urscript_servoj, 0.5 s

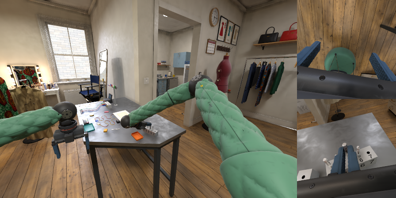R joints 115 37 -137 100 -119 107 -41, 825 -437 87, 12 -91 -40, -99 -13 0, 8. L joints 89 35 -81 110 92 -98 75, 713 54 132, 0 0 -100, 0 -100 0, 110. Torso joints 548. Camera 146 -47 533, 83 -47 -29, -49 -87 0
servoj([2.0041, 0.6476, -2.3911, 1.7447, -2.0744, 1.8737, -0.7088]) # right
rq_move(237) # right
servoj([1.5603, 0.6093, -1.4224, 1.9112, 1.6013, -1.7069, 1.3025]) # left
rq_move(0) # left
set_torso([0.548])

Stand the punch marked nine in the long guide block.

servoj([1.9860, 0.6359, -2.4070, 1.7371, -2.0719, 1.8557, -0.6854]) # right
rq_move(255) # right
servoj([1.5603, 0.6089, -1.4223, 1.9103, 1.6016, -1.7071, 1.3019]) # left
